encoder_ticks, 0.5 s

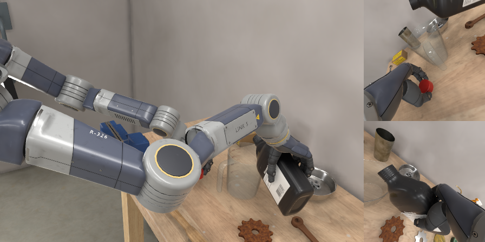R joints 26 73 -73 46 46 -59 27, 725 -270 1062, -2 -9 -100, 99 -12 -1, 49, tips 17 9 125, 20 73 126, 4 73 126, -12 72 121, -28 70 109. L joints -4 53 -66 54 14 -66 64, 610 -39 949, 0 0 -100, -100 -8 0, 30, tips 15 -23 124, 24 -69 125, 5 -69 125, -10 -42 56, -22 -41 51. Torso joints 736. Camera 139 -725 1599, 44 75 -49, 87 -49 4
2349,2884,1221,2566,2567,1377,2357,49,17,9,125,20,73,126,4,73,126,-12,72,121,-28,70,109,2002,2655,1301,2660,2208,1294,2780,30,15,-23,124,24,-69,125,5,-69,125,-10,-42,56,-22,-41,51,736

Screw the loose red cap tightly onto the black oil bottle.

2322,2901,1190,2563,2518,1340,2380,34,19,55,113,20,46,118,5,58,122,-13,69,121,-28,69,109,2003,2654,1301,2662,2207,1293,2781,15,19,-59,110,22,-50,119,5,-52,118,-11,-42,57,-21,-40,52,736
